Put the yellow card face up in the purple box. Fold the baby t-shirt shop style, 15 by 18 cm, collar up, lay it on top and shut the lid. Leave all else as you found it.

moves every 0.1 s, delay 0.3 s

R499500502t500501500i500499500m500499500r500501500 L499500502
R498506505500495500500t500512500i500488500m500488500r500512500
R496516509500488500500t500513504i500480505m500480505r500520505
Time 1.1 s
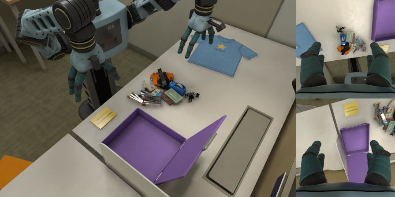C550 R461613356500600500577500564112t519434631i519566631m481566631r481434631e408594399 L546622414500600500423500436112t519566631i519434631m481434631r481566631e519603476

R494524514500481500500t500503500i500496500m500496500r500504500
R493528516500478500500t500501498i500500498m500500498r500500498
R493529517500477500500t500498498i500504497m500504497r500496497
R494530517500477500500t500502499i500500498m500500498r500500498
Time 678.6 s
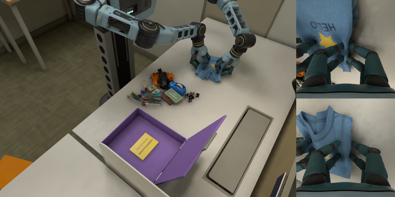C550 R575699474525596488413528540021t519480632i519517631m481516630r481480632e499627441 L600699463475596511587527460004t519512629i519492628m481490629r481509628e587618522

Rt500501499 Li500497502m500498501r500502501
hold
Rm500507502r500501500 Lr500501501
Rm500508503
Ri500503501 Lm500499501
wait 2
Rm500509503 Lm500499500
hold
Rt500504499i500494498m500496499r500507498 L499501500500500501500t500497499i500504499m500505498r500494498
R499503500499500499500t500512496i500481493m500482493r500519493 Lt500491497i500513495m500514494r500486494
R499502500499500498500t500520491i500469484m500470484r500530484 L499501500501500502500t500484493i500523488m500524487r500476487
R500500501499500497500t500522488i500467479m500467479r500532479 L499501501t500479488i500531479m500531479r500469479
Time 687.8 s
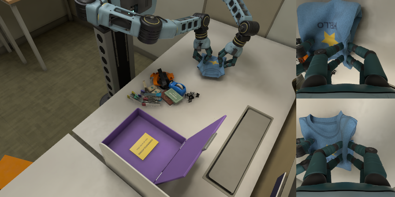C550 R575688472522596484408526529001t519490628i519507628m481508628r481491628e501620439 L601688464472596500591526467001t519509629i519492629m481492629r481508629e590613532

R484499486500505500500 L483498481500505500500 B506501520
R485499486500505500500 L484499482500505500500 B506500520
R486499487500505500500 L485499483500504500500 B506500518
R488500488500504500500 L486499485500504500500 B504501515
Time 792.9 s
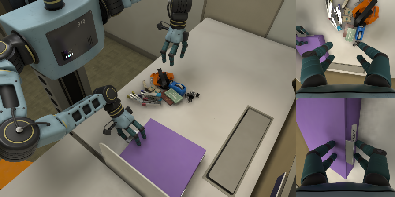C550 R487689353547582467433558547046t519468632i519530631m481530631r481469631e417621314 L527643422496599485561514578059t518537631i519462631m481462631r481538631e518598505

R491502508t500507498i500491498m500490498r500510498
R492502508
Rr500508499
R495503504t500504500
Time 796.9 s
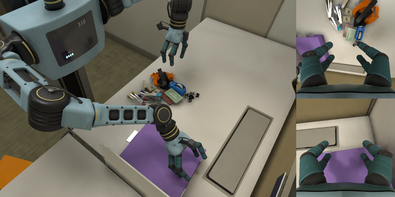C550 R538674318553572456434504425079t519452631i519548631m481548631r481452631e438605328 L527643422496599485561514578059t518537631i519462631m481462631r481538631e518598505

R510519490
R511518491
R511518490
R511518491
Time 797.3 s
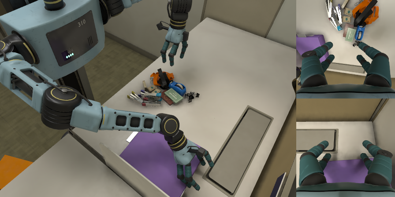C550 R544680313555571456438500422079t519452631i519548631m481548631r481452631e442611333 L527642422496599485561514578059t518537631i519462631m481462631r481538631e518598505

R508515493
R503509496
hold
hold
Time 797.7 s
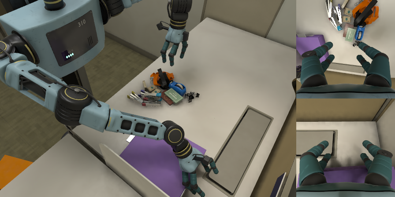C550 R549686309555571456438500422079t519452631i519548631m481548631r481452631e446619341 L527643422496599485561514578059t518537631i519462631m481462631r481538631e518598505

hold
hold
hold
hold
R497499501
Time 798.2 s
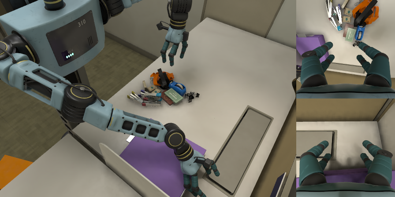C550 R550688308555571456437500422079t519452631i519548631m481548631r481452631e448623346 L527643422496599485561514578059t518537631i519462631m481462631r481538631e518598505

hold
hold
R497498500
hold
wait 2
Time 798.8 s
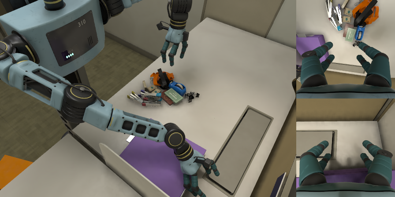C550 R550688309555571456437500422079t519452631i519548631m481548631r481452631e448622346 L527643422496599485561514578059t518537631i519462631m481462631r481538631e518598505

R497499501
R496498502
R494498504501500501500
R492498505
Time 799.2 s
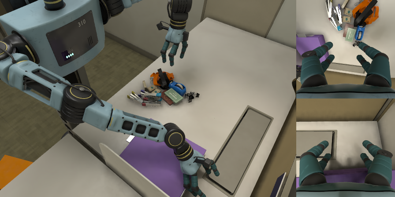C550 R550688309555571456437500422079t519452631i519548631m481548631r481452631e448622345 L527643422496599485561514578059t518537631i519462631m481462631r481538631e518598505

R491498505501500501500
R492498504501500501500
R492498504501500501500
R492498505501500501500
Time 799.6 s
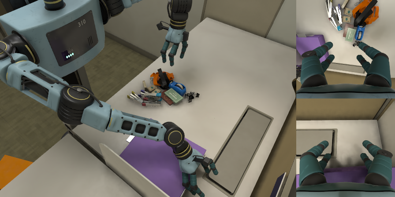C550 R548687310554572456437500422079t519452631i519548631m481548631r481452631e447621343 L527643422496599485561514578059t518537631i519462631m481462631r481538631e518598505

R492498506501500501500
R492498505501500501500
R492499505502500502500
R492500505
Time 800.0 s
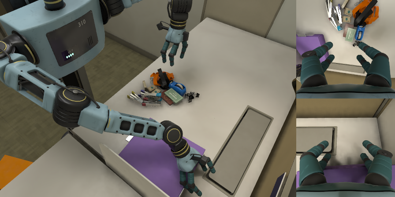C550 R546687311553573457438500422079t519452631i519548631m481548631r481452631e445618339 L527643422496599485561514578059t518537631i519462631m481462631r481538631e518598505

R492500505
R493499505501501501500
R493499505501501501500
R493499504502501502500
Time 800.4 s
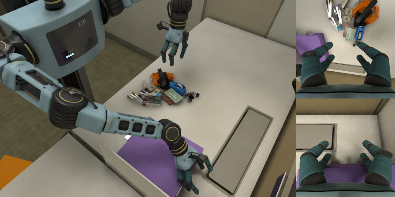C550 R544687313552575459438500422079t519452631i519548631m481548631r481452631e444617337 L527643422496599485561514578059t518537631i519462631m481462631r481538631e518598505

R493500505
R493500505
R493500505501500501500
R492500505501500501500
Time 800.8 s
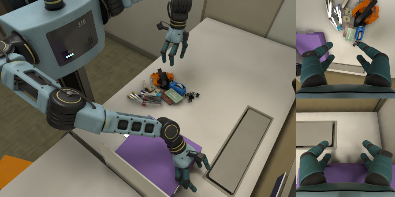C550 R542687314550576459437500422079t519452631i519548631m481548631r481452631e443615335 L527643422496599485561514578059t518537631i519462631m481462631r481538631e518598505

R492500505502500502500
R493500505
R493500505
R493499505501500501500
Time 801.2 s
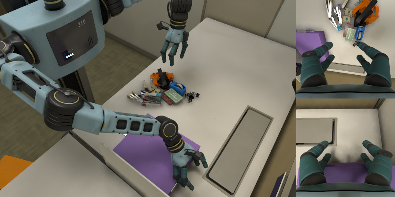C550 R540687316549577460438500422079t519452631i519548631m481548631r481452631e443614334 L527643422496599485561514578059t518537631i519462631m481462631r481538631e518598505

R493499504
hold
R497500501
hold
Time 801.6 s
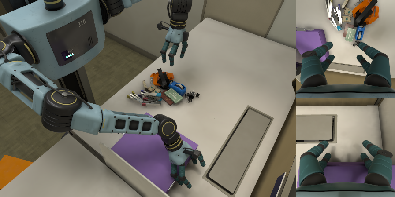C550 R538687318548579462438500422079t519452631i519548631m481548631r481452631e442613333 L527643422496599485561514578059t518537631i519462631m481462631r481538631e518598505

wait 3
R497499501r500499500
R496499502
R494500503
R493500504
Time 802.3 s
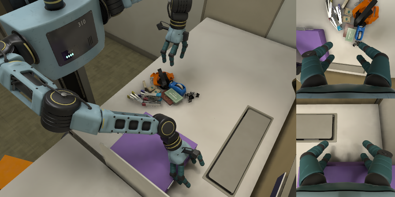C550 R538687318548579462438500422079t519452631i519548631m481548631r481452631e441613332 L527643422496599485561514578059t518537631i519462631m481462631r481538631e518598505

R492499505
R493499505
R493499504
R493499504
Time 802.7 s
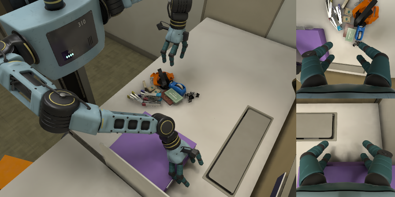C550 R537687319548579462437500422079t519452631i519548631m481548631r481452631e441613331 L527643422496599485561514578059t518537631i519462631m481462631r481538631e518598505

R492499504e499495498
R492499504m500499499
R492500505
R493499504
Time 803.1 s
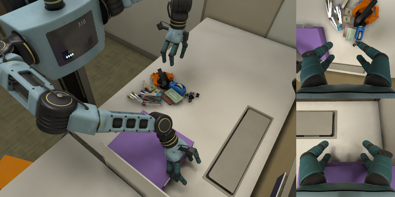C550 R535687321548579462438500422079t519452631i519548631m481548631r481452631e440612330 L527643422496599485561514578059t518537631i519462631m481462631r481538631e518598505

R493499504
R493499504m500501500
R492500505
R492499504m500501501r500501500
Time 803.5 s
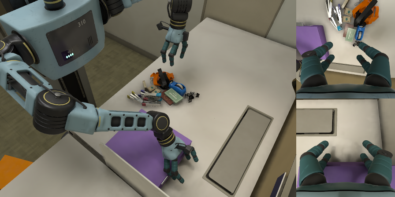C550 R533687322548579462438500422079t519452631i519548631m481547630r481452631e439610329 L527643422496599485561514578059t518537631i519462631m481462631r481538631e518598505

R493499505
R493500504
R493500505
R494500503
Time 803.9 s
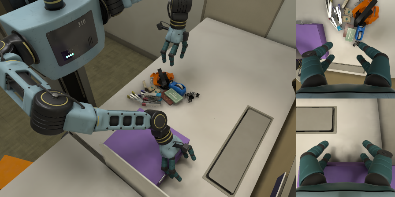C550 R531687323548579462437500422079t519452631i519548631m481548631r481452631e438609328 L527643422496599485561514578059t518537631i519462631m481462631r481538631e518598505

hold
hold
R498499500
hold
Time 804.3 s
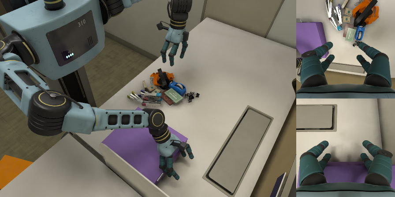C550 R529687325548579462437500422079t519452631i519548631m481548631r481452631e437608327 L527643422496599485561514578059t518537631i519462631m481462631r481538631e518598505

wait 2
R502493497t500497500i500503500m500503500r500497500
R505485494500501499500t500494500i500506500m500507500r500493500
R505476495t500493500i500507500m500509500r500491500
R502471497m500506500r500494500
R499468500m500502500
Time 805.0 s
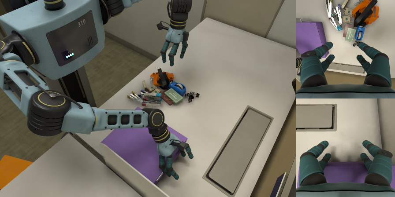C550 R529687325548579462437500422081t519452631i519548631m481548631r481452631e437608327 L527643422496599485561514578059t518537631i519462631m481462631r481538631e518598505

R496466501t500494500i500507500m500505500r500495500
R488465506502500502500t500492500i500509500m500507500r500493500
R478463511504500504500i500507500
R472461515505500506500
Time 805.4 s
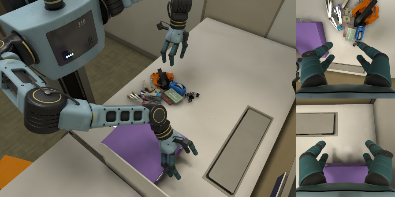C550 R530678323548579461437500423093t519445631i519555631m481556631r481444631e436604326 L527643422496599485561514578059t518537631i519462631m481462631r481538631e518598505

R468461517505500506500e481473490
R468461517505500507500e481473492
R467463517505500507500
R465468518505500507500
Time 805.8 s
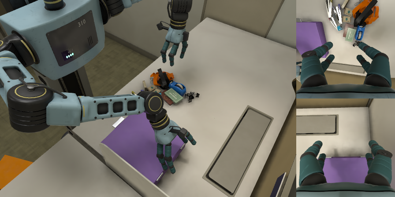C550 R525666327545582464437501423110t519437631i519563631m481563631r481438631e431596322 L527643422496599485561514578059t518537631i519462631m481462631r481538631e518598505

R461475520506500507500
R459481521506500508500
R458483522506500508500
R458483522506500508500
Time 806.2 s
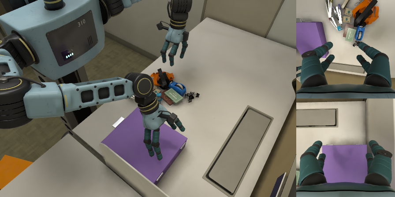C550 R514653333539586469437501422110t519437631i519563631m481563631r481437631e424587319 L527643422496599485561514578059t518537631i519462631m481462631r481538631e518598505

R458483521506500508500
R458483521506500508500e481489496
R458484521506500508500
R458484522506500508500
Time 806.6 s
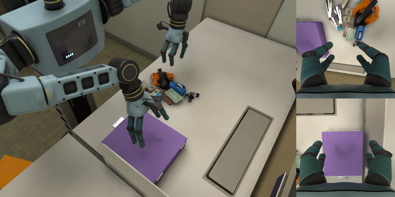C550 R500647340532591475437501422110t519437631i519563631m481563631r481437631e417583316 L527643422496599485561514578059t518537631i519462631m481462631r481538631e518598505

R460484520505500507500
R471489514504500505500
hold
hold
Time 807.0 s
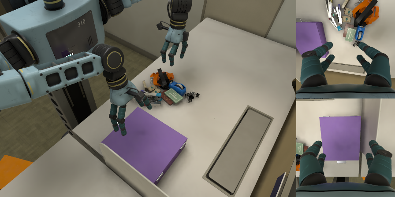C550 R486641348525595481437501422110t519437631i519563631m481563631r481437631e410580315 L527643422496599485561514578059t518537631i519462631m481462631r481538631e518598505

R498500501
hold
hold
hold
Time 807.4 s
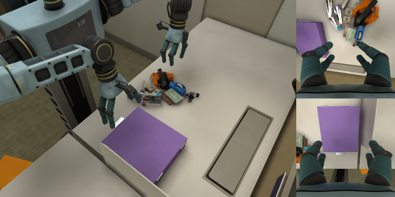C550 R479639351521596484437501422110t519437631i519563631m481563631r481437631e406579314 L527642422496599485561514578059t518537631i519462631m481462631r481538631e518598505

hold
R500500500
hold
hold
hold
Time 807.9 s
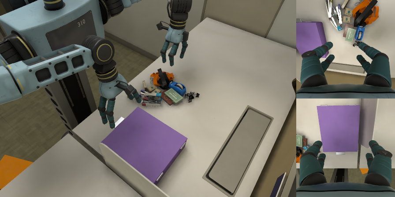C550 R479639351521597484437501422110t519437631i519563631m481563631r481437631e407579314 L527642422496599485561514578059t518537631i519462631m481462631r481538631e518598505

hold
hold
hold
hold
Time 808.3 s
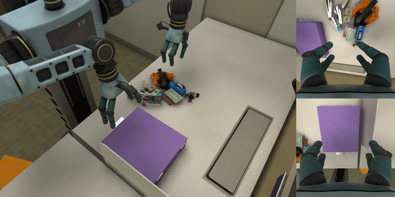C550 R479639351520597484437501422110t519437631i519563631m481563631r481437631e407579314 L527642422496599485561514578059t518537631i519462631m481462631r481538631e518598505

hold
hold
hold
hold
